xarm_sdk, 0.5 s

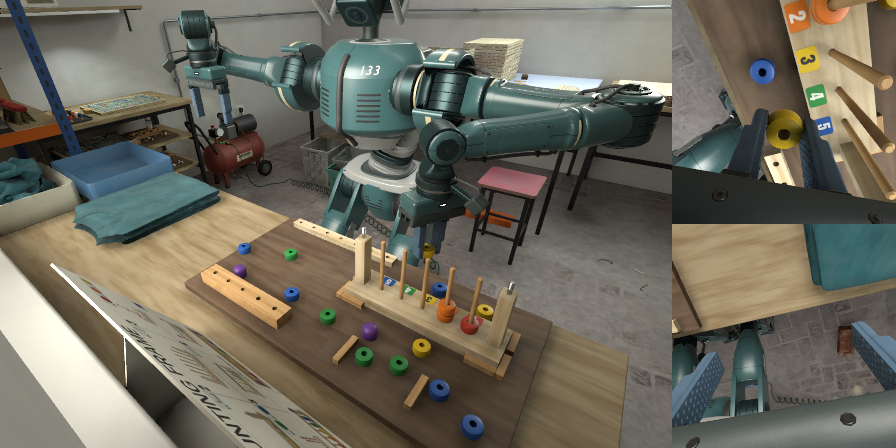R 286 -321 282, 0 0 -100, 0 -100 0, 110. L 305 317 124, 0 -1 -100, 87 -49 1, 28. Base. Camera 848 534 530, -66 -53 -52, -61 79 -3
right.set_servo_cartesian([285.9, -320.7, 281.6, 180.0, 0.0, 0.0])
right.set_gripper_position(850)
left.set_servo_cartesian([305.4, 317.3, 124.4, 179.7, 0.2, 60.4])
left.set_gripper_position(215)
base.move(0.0, 0.0, 0.0)

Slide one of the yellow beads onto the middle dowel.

right.set_servo_cartesian([286.1, -320.8, 281.8, 180.0, 0.1, 0.0])
left.set_servo_cartesian([366.9, 346.9, 180.1, 179.8, 0.1, 60.4])
left.set_gripper_position(186)
base.move(0.0, -0.1, 0.0)
